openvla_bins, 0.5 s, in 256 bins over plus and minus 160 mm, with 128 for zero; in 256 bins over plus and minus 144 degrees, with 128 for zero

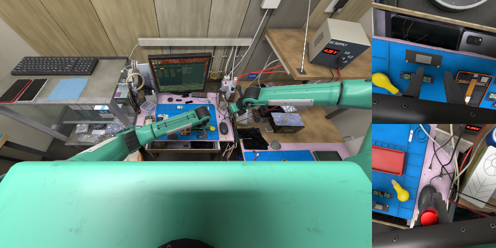R 276 -67 760, -10 27 96, 92 -33 19, 6. L 81 54 805, -1 48 88, -100 0 -1, 36. Base. Head 0 60. Camera 766, 0 -50 -87

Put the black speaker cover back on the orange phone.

128 128 128 128 128 128 0 143 138 123 127 128 128 83 128 128 128 128 128
